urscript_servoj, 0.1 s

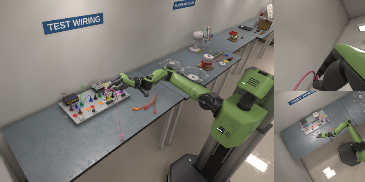R joints 13 90 114 -39 83, 578 -465 372, 87 -27 -40, 41 -5 91, 0, tips 15 35 124, 16 55 126, 6 45 63, -10 43 56. Torso joints 483. Base. Camera 955 219 957, -50 -62 -61, -81 58 9
servoj([0.2351, 1.5768, 1.9924, -0.6751, 1.4511])
rq_move(254)
set_thumb([0.015, 0.035, 0.124])
set_index([0.016, 0.055, 0.126])
set_middle([0.006, 0.045, 0.063])
set_ring([-0.010, 0.043, 0.056])
set_torso([0.483])
set_base([0.000, 0.000, 0.0000])

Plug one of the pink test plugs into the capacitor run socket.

servoj([0.2197, 1.5612, 1.9179, -0.5052, 1.4824])
rq_move(255)
set_thumb([0.019, 0.061, 0.112])
set_index([0.021, 0.029, 0.112])
set_base([0.000, 0.000, -0.0001])
